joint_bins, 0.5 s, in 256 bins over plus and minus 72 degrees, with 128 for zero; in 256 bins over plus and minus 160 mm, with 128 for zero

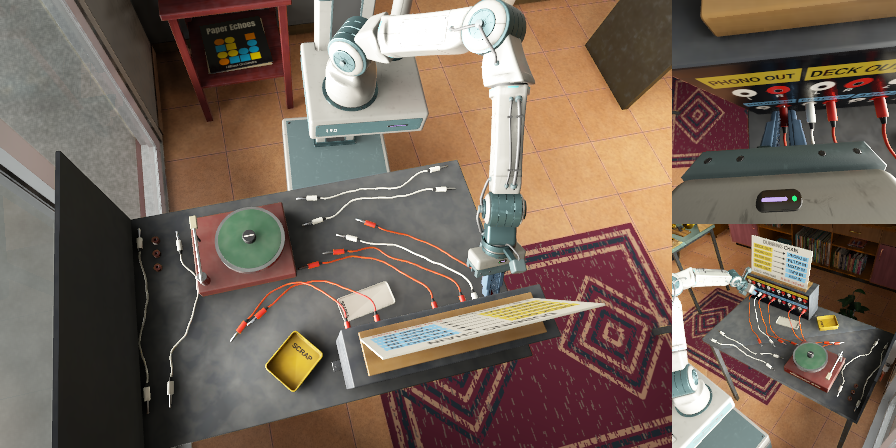R joints -53 49 -47 89 54 27 -22, 707 235 77, 56 7 -82, 11 -99 -1, 11. Torso joints 393. Camera 882 -194 1020, -37 9 -93, 12 99 5

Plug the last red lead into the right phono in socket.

130 131 128 123 127 130 130 0 128
